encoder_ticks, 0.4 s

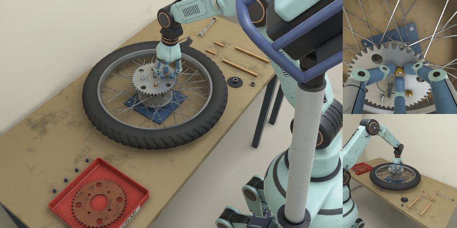R joints 0 24 92 5 51 -139, 522 19 144, 6 7 -100, -72 69 0, 19, tips 0 -18 147, 14 8 146, -15 8 147. Torso joints 194. Base. Camera -168 777 1083, 44 -49 -75, -76 -66 -1
2045,2318,3090,2103,2625,468,19,0,-18,147,14,8,146,-15,8,147,194,0,0,2048

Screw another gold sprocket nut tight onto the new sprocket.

2045,2319,3090,2103,2624,470,10,0,-13,147,11,6,147,-11,6,147,194,0,0,2048
